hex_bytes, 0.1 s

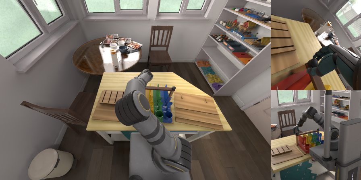R 13 579 507, 0 100 -1, -39 1 92, 35, tips 13 16 105, 18 63 106, 3 64 106. Base. Head 0 52. Camera 751, 0 78 62, 100 0 0

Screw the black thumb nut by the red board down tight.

8017FD8058027FB58D8D6800800800800800800800800800800800800800800
